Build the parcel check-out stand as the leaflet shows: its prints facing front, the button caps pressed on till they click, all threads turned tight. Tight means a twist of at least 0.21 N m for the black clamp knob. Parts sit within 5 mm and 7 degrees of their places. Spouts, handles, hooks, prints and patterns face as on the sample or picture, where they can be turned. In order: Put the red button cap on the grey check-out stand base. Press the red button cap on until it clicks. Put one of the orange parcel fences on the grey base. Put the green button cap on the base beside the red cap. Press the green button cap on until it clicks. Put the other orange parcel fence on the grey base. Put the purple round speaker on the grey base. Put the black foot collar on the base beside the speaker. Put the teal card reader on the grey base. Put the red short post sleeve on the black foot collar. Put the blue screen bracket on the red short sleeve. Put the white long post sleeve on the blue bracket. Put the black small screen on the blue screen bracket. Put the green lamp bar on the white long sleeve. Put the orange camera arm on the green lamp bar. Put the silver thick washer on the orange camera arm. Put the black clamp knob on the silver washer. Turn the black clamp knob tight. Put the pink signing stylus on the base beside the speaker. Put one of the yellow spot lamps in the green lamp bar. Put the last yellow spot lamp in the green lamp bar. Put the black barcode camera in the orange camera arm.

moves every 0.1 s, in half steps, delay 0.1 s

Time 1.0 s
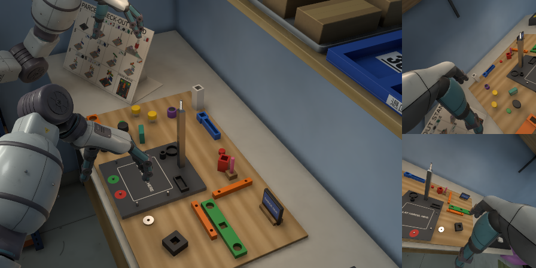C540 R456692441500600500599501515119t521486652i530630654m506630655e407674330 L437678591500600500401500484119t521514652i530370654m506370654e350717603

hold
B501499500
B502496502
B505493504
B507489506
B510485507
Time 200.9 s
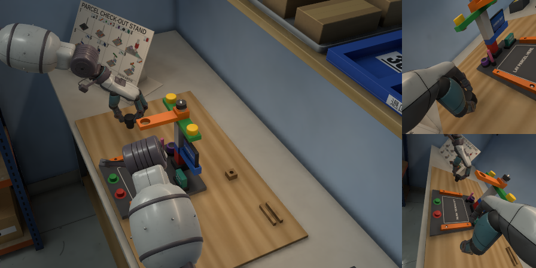C540 R475729464501600499515501599038t521518653i521598654m509554593e504718338 L448740558504600501400504495029t521467653i530419654m506418654e309658547

L594442503500520500500
L590436500500518500500i499513496e584476523
L578426495500520500500e580472518
L566418491501522498500e567474512
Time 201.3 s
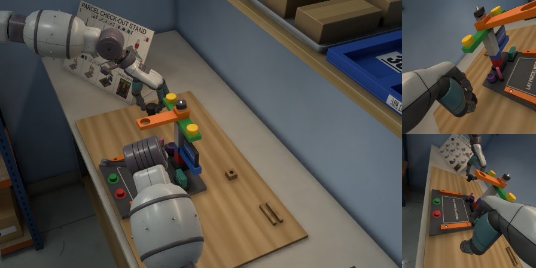C540 R476729464500600499515501599038t521518653i521598654m509554593e504718338 L468727559503600500401503511028t521467653i530419654m506418654e327655553

L541412481501522498500e541480507
L514404470500524500500e519482502
L484404462500524500500e491484498
L469408452498524499500
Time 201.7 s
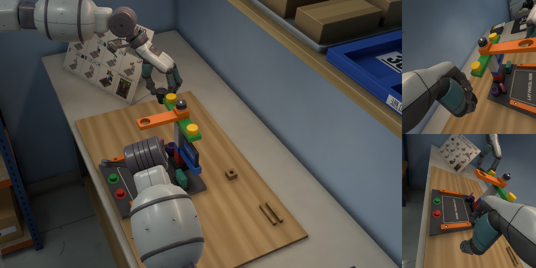C540 R476729464500600499515501599038t521518653i521598654m509554593e504718338 L475707554504600500404504528028t521467653i530419654m506418654e337650555

L469432432498520499500
L481448411500516500500
L490462400499514502500
L495466397499514502500
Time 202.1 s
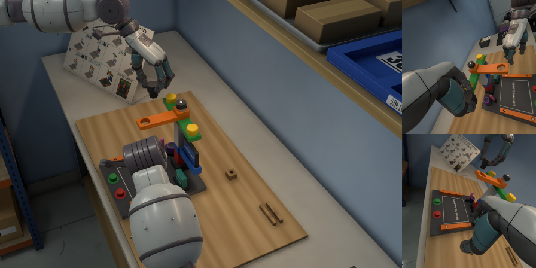C540 R475729464500600499515501599038t521518653i521598654m509554593e504718338 L469693538505600500409505541028t521467653i530419654m506418654e333648554

L494468395499514502500e513482503
L491470396499514502500e514480501
L490474400497512500500e517484501
L491484409497512500500
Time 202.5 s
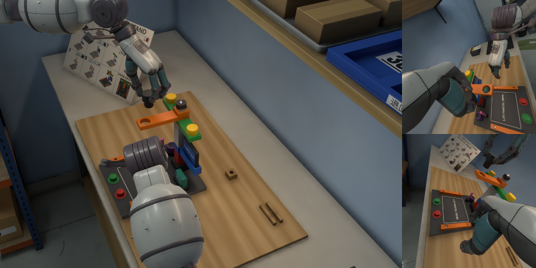C540 R476729464500600499515501599038t521518653i521598654m509554593e504718338 L468686515504600499414504550028t521467653i530419654m506418654e335645554

L494504437
L498522468
L500520490
L498508499500502500500
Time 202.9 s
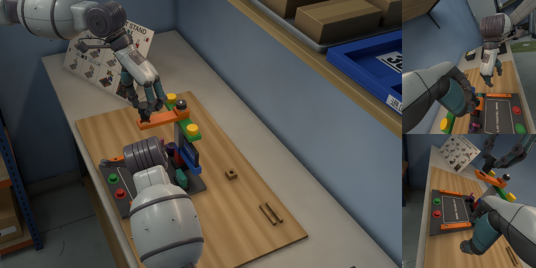C540 R476729464500600499515501599038t521518653i521598654m509554593e504718338 L467688504504600498416504554028t521467653i530419654m506418654e338644555

L500502500500502500500
hold
hold
hold
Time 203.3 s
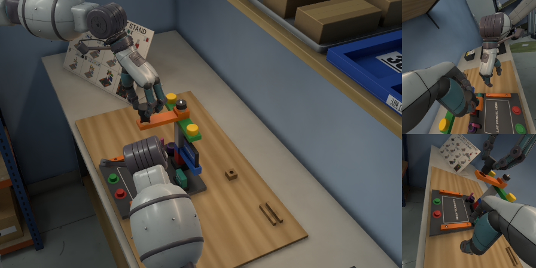C540 R475729464500600499515501599038t521518653i521598654m509554593e504718338 L467688503504600498416504555028t521467653i530419654m506418654e338644555

L499502502t503479495
L500506500
L500508500
L500510500
L500512500
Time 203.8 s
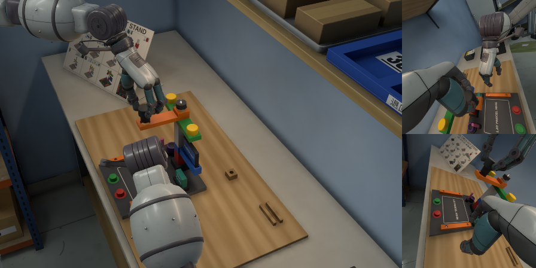C540 R475729464500600499515501599038t521518653i521598654m509554593e504718338 L467689504504600498416504555028t522467653i530419654m506418654e338645555

L500512500
L500510500
L500510500
L500512500
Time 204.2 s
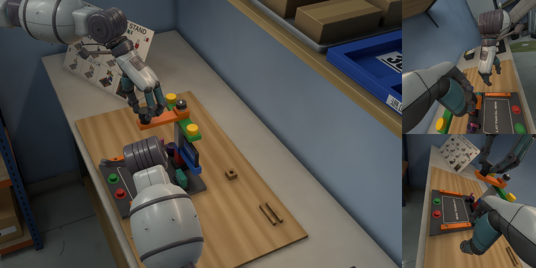C540 R476729464500600499515501599038t521518653i521598654m509554593e504718338 L467692504504600498416504555028t522467653i530419654m506418654e338646555

L500512500
L498512499
L498512499
L500510500
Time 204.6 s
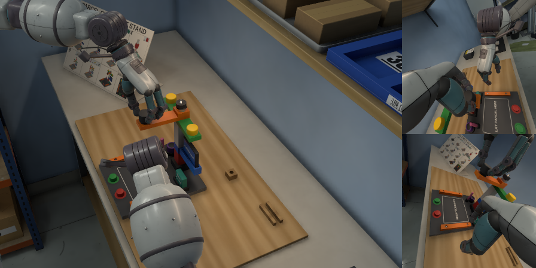C540 R476729464500600499515501599038t521518653i521598654m509554593e504718338 L467694504504600498416504555028t522467653i530419654m506418654e338646555

L500508500
hold
hold
L500502500t503482495i499511497m500506498
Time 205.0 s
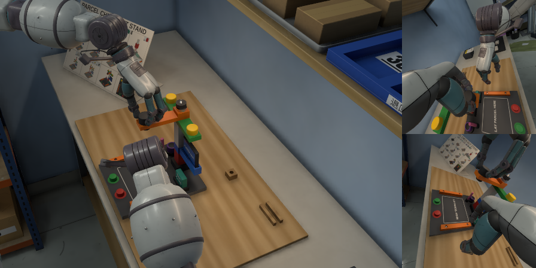C540 R476729464500600499515501599038t521518653i521598654m509554593e504718338 L467696504504600498416504555028t522467653i530419654m506418654e338647555

Lt501493498i500505499m500503499
Lt500501500i500499500m500499500
hold
Li500499500m500499500
